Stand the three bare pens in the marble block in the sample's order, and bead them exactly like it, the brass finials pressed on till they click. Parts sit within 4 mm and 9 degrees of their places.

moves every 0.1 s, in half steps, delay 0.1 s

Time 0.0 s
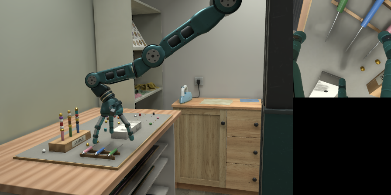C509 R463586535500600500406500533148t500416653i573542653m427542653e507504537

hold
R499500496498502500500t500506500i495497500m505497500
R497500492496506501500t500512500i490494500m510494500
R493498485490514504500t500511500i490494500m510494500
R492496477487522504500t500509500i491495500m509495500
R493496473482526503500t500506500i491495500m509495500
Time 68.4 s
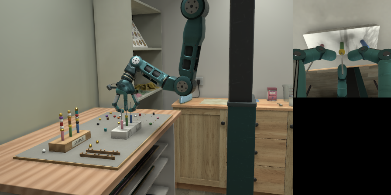C509 R473570589500600501581500558025t500479637i518510636m482510636e543539573

R505442515500502498500
R514464546500506498500
R525482577500508500500
R532500594500508500500
R535518599500508500500
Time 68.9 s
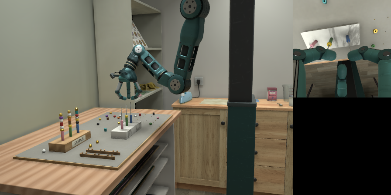C509 R477558600500600500584500555025t500479637i518510636m482510636e538538579

R533538598500510500500
R530554590500510500500
R525572575502510498500
R521586561502508500500
R516596544502508500500
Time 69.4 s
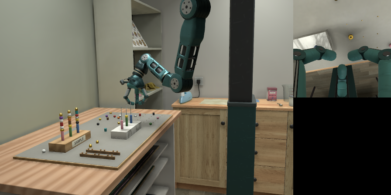C509 R485572624500600500588500547025t500479637i518510636m482510636e540537585

R511596527502506500500
R504576513502504500500
R501550504
R500524500
hold
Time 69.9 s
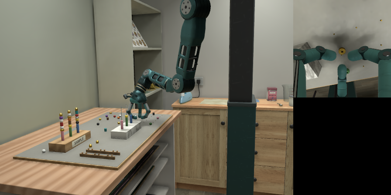C509 R487591629500600500590500544025t500479637i518510636m482510636e542538584

hold
R500500500500502500500
R500500500
hold
R500502500
R500510500
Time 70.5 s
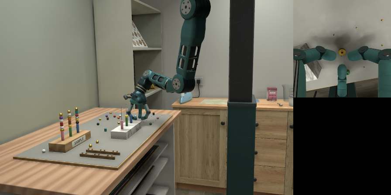C509 R487592629500600500590500543025t500479637i518510636m482510636e543538584

R500520500500498500500
R500526500
R498526500
R500520500
R500514500
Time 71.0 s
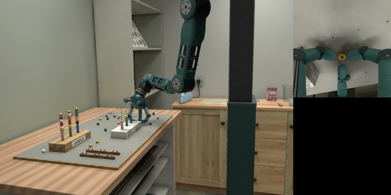C509 R487597629500600500590500543025t500479637i518510636m482510636e542538584

hold
R500502500
Rt500503500i498499501m502499501
Rt500506500i496498501m504498501
Ri496498500m504498500
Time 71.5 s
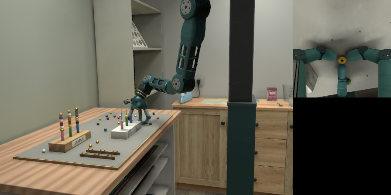C509 R487599629500600500590500544023t500480637i517510637m483510636e542538584

Rt500504500i495497500m500500499
Rt500504500i495497500
Rt500504500i495497500
Rt500502500i499500499
Rt500500498i497499497m503498498
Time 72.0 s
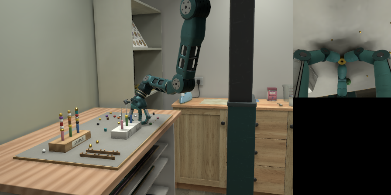C509 R487599630500600500590500544014t500487637i512507637m483510636e542538584

Rt500502497i495497496m507496497
Rt500503497i493496495m508495496
Rt500502499i497498498m506497497
hold
hold
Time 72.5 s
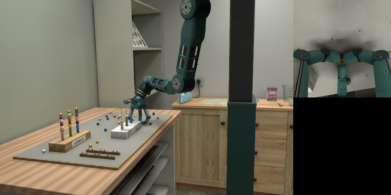C509 R487599629500600500590500544012t500487635i510506635m484509636e542538584

R498494500
R498482500i497499498m506496495
R498462498i497499499m506496496
R499442496500498500500i498499499m504497497
R498420488500494500500
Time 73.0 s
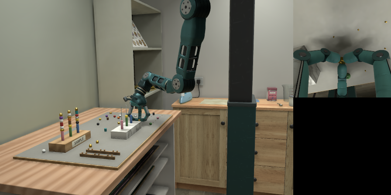C509 R487593629500600500590500544011t500487636i510506636m485509635e543538584

R492402477500492500500i497499499
R485400460500490498500t500502498i496498498m504497497
R480410445498490498500t500503498i496498497m505496497
R476420431498490500500i495498497
R472432422500488500500m505496496
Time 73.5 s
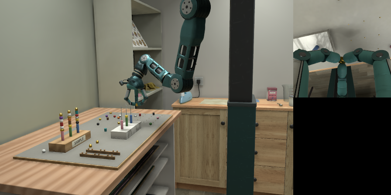C509 R483568619500600500586500551011t500487635i510506636m485509635e540538584

R468448410500488498500m505496496
R465460405498488500500m505496496
R465472401498488500500m505496496
R464482397498488500500
R464492399498490500500
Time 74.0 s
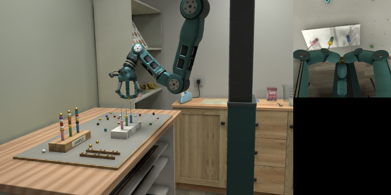C509 R475557594500600501580499560011t500487636i510506636m485509635e536538579

R468500406498492500500
R475504427498494500500
R484506452500496500500
R492504479i497498498m504496497
R497502494t500502499i498499499m503497498
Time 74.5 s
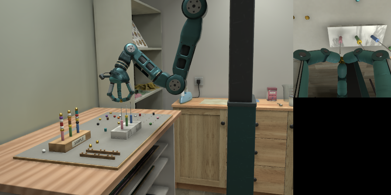C509 R468557575501600501576499565011t500487636i510506636m485509635e533537574

R500500502498500502500m503497498
R500500502m503497497
Rm503497497
R500502500m503496497
R500510500m503496497
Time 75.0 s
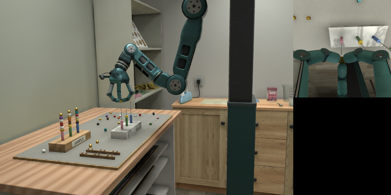C509 R468557575500600500576500565011t500487636i510506636m485509635e534538573

R500518500m503496497
R500522500m503496497
R500522498m503496497
R502518498m503496497
R500512500m503496497
